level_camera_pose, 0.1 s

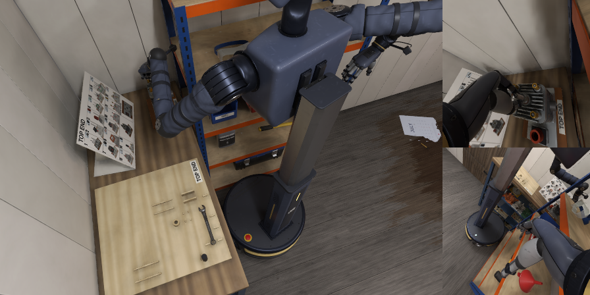R 580 893 949, 0 100 0, -88 0 -47, 96, tips 15 -12 123, 21 106 124, 4 106 125, -13 107 122, -28 104 102. L -354 931 1014, 1 100 0, 77 0 -63, 0, tips 15 -37 124, 16 -58 126, 6 -44 72, -10 -40 63, -21 -39 58. Base. Camera 1135, -3 83 55, 100 4 0
R645723487500600500412500453096t500500500i500500500m500500500r500500500l500500500 L411733504501600500577500437000t500500500i500500500m500500500r500500500l500500500 B500500500

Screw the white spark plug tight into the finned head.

L412733504501600500550500413000t501489496i502512496m500500497r500500497l501500498
